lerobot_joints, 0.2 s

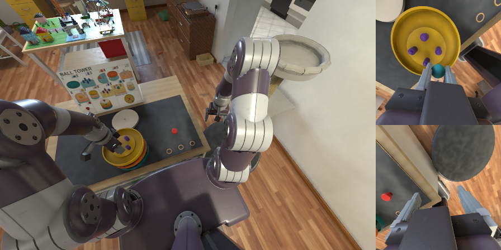R joints 24 14 28 114 0 23 0, 345 -316 921, 0 0 -100, -41 -91 0, 94. L joints 4 -3 30 122 2 30 -61, 323 204 977, 0 -2 -100, -82 -57 1, 32. Torso joints 711. Base. Camera 4 -24 1570, 48 -17 -86, -34 -94 0
{"right_j1.pos": 24.2, "right_j2.pos": 14.5, "right_j3.pos": 28.3, "right_j4.pos": 114.1, "right_j5.pos": 0.1, "right_j6.pos": 23.2, "right_j7.pos": -0.3, "right_grip.pos": 100, "left_j1.pos": 4.2, "left_j2.pos": -2.8, "left_j3.pos": 30.4, "left_j4.pos": 122.1, "left_j5.pos": 2.0, "left_j6.pos": 30.3, "left_j7.pos": -60.9, "left_grip.pos": 34, "t1.pos": 710.6, "forward.pos": 0.0, "left.pos": 0.0, "turn_left.pos": 0.0}

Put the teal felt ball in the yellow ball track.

{"right_j1.pos": 24.1, "right_j2.pos": 14.5, "right_j3.pos": 28.3, "right_j4.pos": 114.0, "right_j5.pos": -0.1, "right_j6.pos": 23.2, "right_j7.pos": 0.0, "right_grip.pos": 100, "left_j1.pos": 13.9, "left_j2.pos": -1.0, "left_j3.pos": 29.3, "left_j4.pos": 119.6, "left_j5.pos": 0.5, "left_j6.pos": 32.5, "left_j7.pos": -66.8, "left_grip.pos": 29, "t1.pos": 710.6, "forward.pos": 0.1, "left.pos": -0.1, "turn_left.pos": 0.0}
